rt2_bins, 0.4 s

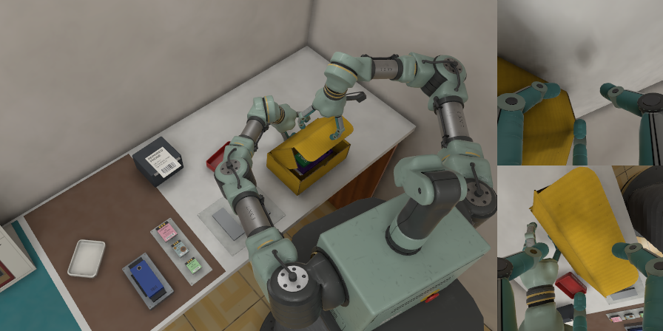R 483 -146 229, 13 3 -99, -68 73 -7, 89, tips 0 -52 147, 45 26 147, -46 26 147. L 627 -166 61, 14 -63 -77, 98 22 0, 58, tips 0 37 147, 32 -18 146, -32 -19 146. Base. Camera -135 411 1195, 50 -26 -83, -45 -89 0

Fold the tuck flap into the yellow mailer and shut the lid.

0 135 129 96 126 133 128 94 128 128 128 128 128 128 128 128 128 128 128 128 128 128 128 151 128 128 128 128 128 128 128 128 128 128 128 128
